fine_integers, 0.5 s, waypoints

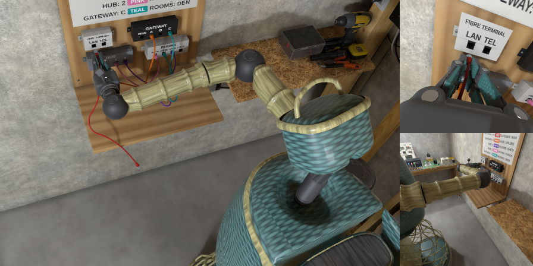R 887 230 1102, 99 -9 -6, -9 -100 -1, 12. Base. Camera -175 522 2260, 45 -35 -82, -46 -88 12
88656,22965,110236,22367,-1129,21154,1161,0,0,0

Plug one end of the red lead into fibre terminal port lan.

87700,23079,109715,22383,-1137,21116,0,3,0,-1
